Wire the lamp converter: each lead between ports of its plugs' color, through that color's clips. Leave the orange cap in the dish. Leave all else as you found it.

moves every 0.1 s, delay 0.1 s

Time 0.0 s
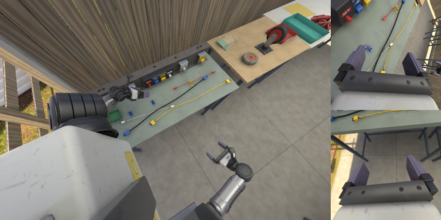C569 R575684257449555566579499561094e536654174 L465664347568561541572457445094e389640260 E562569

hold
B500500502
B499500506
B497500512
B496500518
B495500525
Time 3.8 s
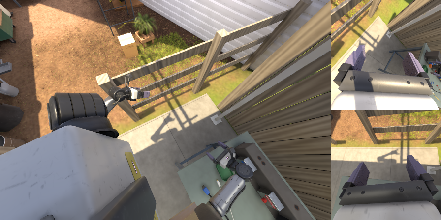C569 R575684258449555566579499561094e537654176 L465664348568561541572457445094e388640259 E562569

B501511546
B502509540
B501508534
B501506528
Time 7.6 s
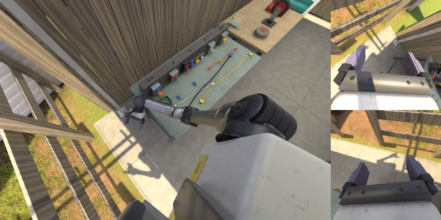C569 R446684293466555424408499540094e538654299 L420665153432561540513457589094e533640129 E443569

B507527500
B511542501
B514552501
B515556501
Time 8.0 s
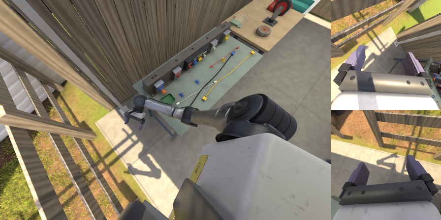C569 R446684293466555424408499540094e540654301 L420664153432561539513457589094e535640131 E443569

B514553500
B512545500
B509531500
B504515501
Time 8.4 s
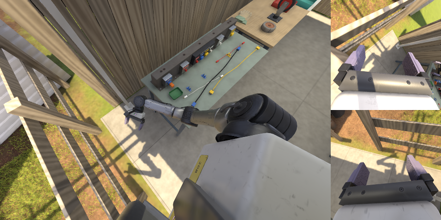C569 R445684293466555424408499540094e538654299 L420664153432561539513457589094e533640129 E443569

hold
hold
hold
hold
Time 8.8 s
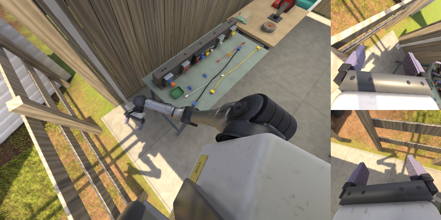C569 R446684293466555424408499540094e538654299 L420664153432561540513457589094e533640129 E443569

hold
hold
hold
R500501500 L500501500
R500507500e500507500 L500507500e500507500
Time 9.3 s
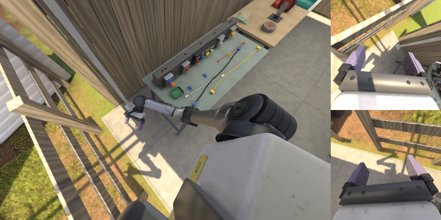C569 R446685293466555424408499540094e538654299 L420664153432561539513457589094e533640129 E443569

R500516500e500516500 L500516500e500516500
R500524500e500522500 L500524500e500522500
R500526500e500522500 L500526500e500523501
R500526500e499522499 L502529500e501522501
